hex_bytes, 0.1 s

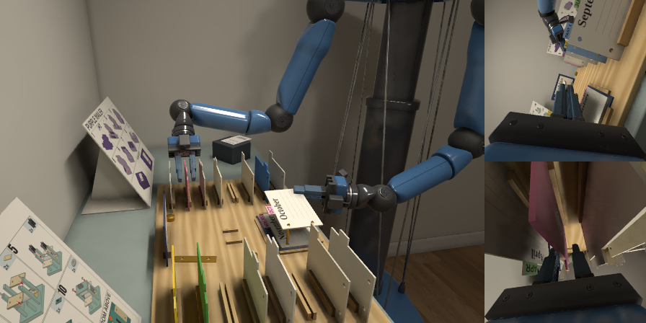R -156 387 883, 15 70 -70, 98 0 21, 28. L 156 400 816, -100 -4 8, -3 99 13, 2. Base. Camera 489, 0 36 93, 100 -1 0

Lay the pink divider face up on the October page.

7FC7FD80B800800800FF97FE813800800800800FFB800800800
